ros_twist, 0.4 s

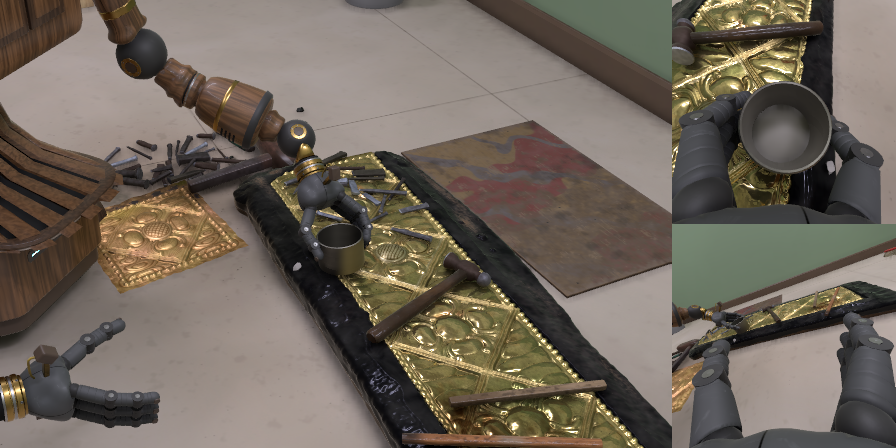R 492 -334 251, 66 75 -8, 71 -66 -25, 126, tips 0 -75 145, 23 74 147, 0 74 147, -23 74 147. L 591 247 113, 60 -51 -62, -64 -76 0, 83, tips 0 53 146, 23 -43 147, 0 -48 147, -23 -50 147. Camera 1115 -1171 1136, -30 79 -54, 94 35 0

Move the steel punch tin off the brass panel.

right_twist: {linear: {x: 0.000, y: 0.000, z: 0.000}, angular: {x: 0.00, y: 0.00, z: 0.00}}
right_gripper: {position: 0.126}
right_thumb: {thumb_x: 0.000, thumb_y: 0.000, thumb_z: 0.000}
right_index: {index_x: 0.000, index_y: 0.000, index_z: 0.000}
right_middle: {middle_x: 0.000, middle_y: 0.000, middle_z: 0.000}
right_ring: {ring_x: 0.000, ring_y: 0.000, ring_z: 0.000}
left_twist: {linear: {x: -0.002, y: -0.002, z: 0.009}, angular: {x: -0.01, y: -0.02, z: 0.02}}
left_gripper: {position: 0.068}
left_thumb: {thumb_x: 0.000, thumb_y: 0.000, thumb_z: 0.000}
left_index: {index_x: 0.000, index_y: 0.000, index_z: 0.000}
left_middle: {middle_x: 0.000, middle_y: 0.000, middle_z: 0.000}
left_ring: {ring_x: 0.000, ring_y: 0.000, ring_z: 0.000}
